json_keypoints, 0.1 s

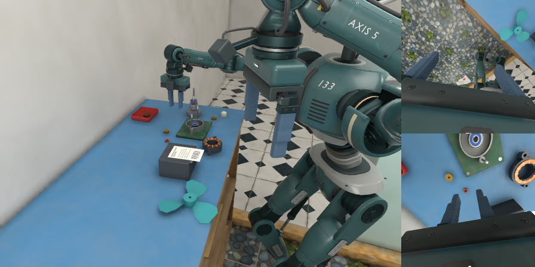R 511 -335 160, 0 0 -100, -81 59 0, 32. L 441 370 415, 1 0 -100, 0 -100 0, 110. Base. Camera 619 746 635, -17 -85 -49, -98 19 1
{"right": {"points": [511.2, -335.1, 279.7, 532.1, -350.4, 159.6, 489.7, -319.6, 159.8]}, "left": {"points": [440.7, 369.9, 535.1, 441.3, 305.0, 415.0, 441.4, 435.0, 415.2]}, "base": [0.0, 0.0, 0.000]}

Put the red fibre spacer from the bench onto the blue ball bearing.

{"right": {"points": [547.3, -314.4, 238.7, 566.6, -331.6, 118.6, 527.4, -296.9, 118.8]}, "left": {"points": [440.9, 369.7, 535.3, 441.4, 304.7, 415.3, 441.5, 434.7, 415.3]}, "base": [0.1, 0.0, 0.000]}
